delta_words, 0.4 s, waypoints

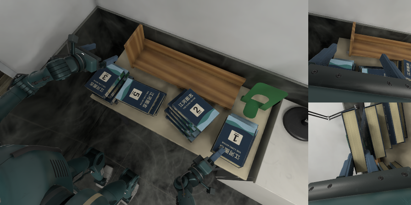R 222 789 94, 77 11 62, -9 99 -7, 28. L -249 600 476, 47 52 71, 83 0 -56, 110. Base. Camera 1695, -6 92 38, 100 7 0

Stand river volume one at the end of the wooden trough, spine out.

R left 2 up 47 away 60 tipaway 6 cw 1 tipleft 3 close 28 L right 0 B500500500
